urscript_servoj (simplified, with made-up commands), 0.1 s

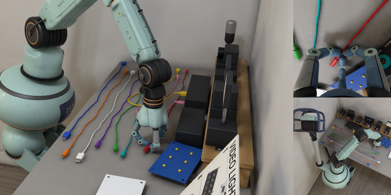R joints 31 35 94 8 41 -34, 431 -280 -1, 0 0 -100, 100 -5 0, 9, tips 0 -12 132, 11 7 132, -11 6 132. Torso joints 180. Base. Camera 602 -1222 652, -18 88 -45, 98 22 3
servoj([0.5455, 0.6166, 1.6442, 0.1416, 0.7240, -0.5906])
rq_move(239)
set_thumb([0.000, -0.012, 0.132])
set_index([0.011, 0.007, 0.132])
set_middle([-0.011, 0.006, 0.132])
set_torso([0.180])
set_base([0.000, 0.000, 0.0000])

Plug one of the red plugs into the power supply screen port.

servoj([0.5457, 0.6180, 1.6446, 0.1426, 0.7226, -0.5945])
rq_move(252)
set_thumb([0.000, -0.008, 0.132])
set_index([0.007, 0.005, 0.132])
set_middle([-0.007, 0.004, 0.133])
